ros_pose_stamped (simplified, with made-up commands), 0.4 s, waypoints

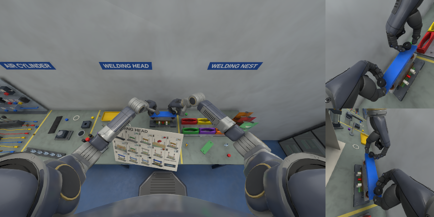R 534 -81 174, 0 0 -100, 59 80 0, 28, tips 15 25 124, 24 68 125, 6 68 125, -9 40 61, -21 39 56. L 535 76 174, 0 0 -100, -92 38 0, 28, tips 15 -25 124, 24 -68 125, 6 -69 125, -10 -40 62, -22 -39 57. Base. Head 0 54. Camera 105 -1 822, 58 0 -81, 0 -100 0
right_pose: {position: {x: 0.5336, y: -0.0811, z: 0.1737}, orientation: {x: 0.312, y: 0.950, z: -0.001, w: 0.001}}
right_gripper: {position: 0.0281}
right_thumb: {thumb_x: 0.0146, thumb_y: 0.0252, thumb_z: 0.1243}
right_index: {index_x: 0.0238, index_y: 0.0682, index_z: 0.1252}
right_middle: {middle_x: 0.0055, middle_y: 0.0685, middle_z: 0.1250}
right_ring: {ring_x: -0.0095, ring_y: 0.0402, ring_z: 0.0606}
right_little: {little_x: -0.0213, little_y: 0.0393, little_z: 0.0561}
left_pose: {position: {x: 0.5347, y: 0.0756, z: 0.1744}, orientation: {x: -0.556, y: 0.831, z: 0.001, w: 0.002}}
left_gripper: {position: 0.0283}
left_thumb: {thumb_x: 0.0145, thumb_y: -0.0251, thumb_z: 0.1243}
left_index: {index_x: 0.0241, index_y: -0.0682, index_z: 0.1253}
left_middle: {middle_x: 0.0063, middle_y: -0.0686, middle_z: 0.1250}
left_ring: {ring_x: -0.0101, ring_y: -0.0401, ring_z: 0.0621}
left_little: {little_x: -0.0217, little_y: -0.0387, little_z: 0.0571}
base: {forward: 0.0000, left: 0.0000, turn_left: 0.000}
head: {pan: 0.000, tilt: 0.950}

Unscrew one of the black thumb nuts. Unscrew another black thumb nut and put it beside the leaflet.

right_pose: {position: {x: 0.5345, y: -0.0805, z: 0.1733}, orientation: {x: 0.635, y: 0.773, z: 0.000, w: 0.000}}
right_gripper: {position: 0.0285}
right_thumb: {thumb_x: 0.0147, thumb_y: 0.0248, thumb_z: 0.1243}
right_index: {index_x: 0.0238, index_y: 0.0679, index_z: 0.1251}
right_middle: {middle_x: 0.0065, middle_y: 0.0685, middle_z: 0.1251}
right_ring: {ring_x: -0.0094, ring_y: 0.0400, ring_z: 0.0639}
right_little: {little_x: -0.0213, little_y: 0.0393, little_z: 0.0580}
left_pose: {position: {x: 0.5356, y: 0.0766, z: 0.1733}, orientation: {x: -0.218, y: 0.976, z: 0.002, w: -0.002}}
left_gripper: {position: 0.0280}
left_thumb: {thumb_x: 0.0146, thumb_y: -0.0259, thumb_z: 0.1243}
left_index: {index_x: 0.0241, index_y: -0.0683, index_z: 0.1253}
left_middle: {middle_x: 0.0063, middle_y: -0.0685, middle_z: 0.1249}
left_ring: {ring_x: -0.0101, ring_y: -0.0401, ring_z: 0.0647}
left_little: {little_x: -0.0210, little_y: -0.0387, little_z: 0.0588}
base: {forward: 0.0000, left: 0.0001, turn_left: 0.000}
